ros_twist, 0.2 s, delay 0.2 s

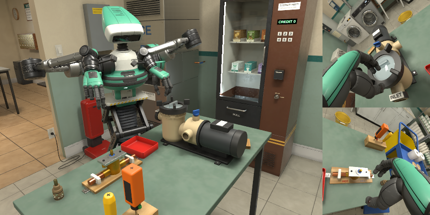R 478 -269 280, 0 -1 -100, 99 -15 0, 59, tips 15 10 124, 24 84 126, 6 84 125, -10 40 66, -22 39 60. L 407 65 253, 4 7 -100, -87 -49 -7, 32, tips 15 -24 124, 23 -71 126, 6 -70 125, -10 -40 66, -22 -39 60. Base. Camera 1406 -462 573, -84 43 -33, 47 88 -4

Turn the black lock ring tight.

right_twist: {linear: {x: 0.000, y: 0.000, z: 0.000}, angular: {x: 0.00, y: 0.00, z: 0.00}}
right_gripper: {position: 0.060}
right_thumb: {thumb_x: 0.000, thumb_y: 0.000, thumb_z: 0.000}
right_index: {index_x: 0.000, index_y: 0.000, index_z: 0.000}
right_middle: {middle_x: 0.000, middle_y: 0.000, middle_z: 0.000}
right_ring: {ring_x: 0.000, ring_y: 0.000, ring_z: 0.000}
right_little: {little_x: 0.000, little_y: 0.000, little_z: 0.000}
left_twist: {linear: {x: 0.000, y: 0.000, z: 0.000}, angular: {x: 0.00, y: 0.00, z: 0.00}}
left_gripper: {position: 0.042}
left_thumb: {thumb_x: 0.138, thumb_y: -0.212, thumb_z: -0.143}
left_index: {index_x: 0.005, index_y: -0.235, index_z: -0.122}
left_middle: {middle_x: -0.005, middle_y: -0.250, middle_z: -0.049}
left_ring: {ring_x: -0.030, ring_y: -0.258, ring_z: 0.252}
left_little: {little_x: -0.036, little_y: -0.113, little_z: 0.200}
cmd_vel: {linear: {x: 0.000, y: 0.000}, angular: {z: 0.00}}
